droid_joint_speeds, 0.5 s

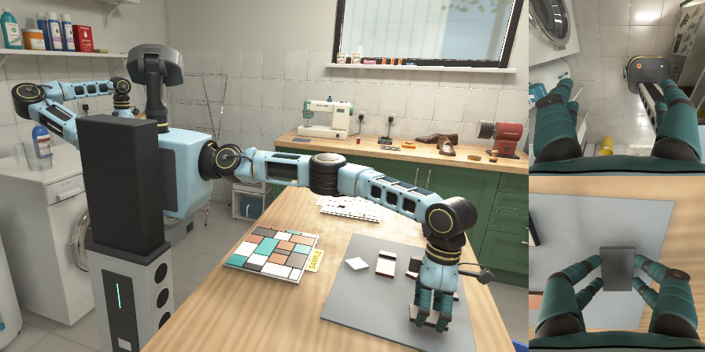R joints 147 85 38 40 85 90 -127, -101 -779 40, 0 0 -100, -100 0 0, 40, tips 19 -27 130, 19 29 131, -19 29 131, -19 -28 130. L joints 34 121 -9 127 -53 95 -63, 300 348 201, -1 1 -100, 0 -100 -1, 112, tips 19 66 131, 19 -66 131, -19 -66 131, -19 66 131. Torso joints 638. Base. Camera -748 -644 522, 89 32 -32, 35 -94 3

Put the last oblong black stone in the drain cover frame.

[-0.04, 0.04, -0.13, -0.03, 0.15, 0.09, 0.01, 0.77, 0.000, 0.000, 0.000, 0.000, 0.000, 0.000, 0.000, 0.000, 0.000, 0.000, 0.000, 0.000, 0.00, 0.00, 0.00, 0.00, 0.00, 0.00, 0.00, 0.00, 0.000, 0.000, 0.000, 0.000, 0.000, 0.000, 0.000, 0.000, 0.000, 0.000, 0.000, 0.000, 0.000, 0.000, 0.000, 0.000]
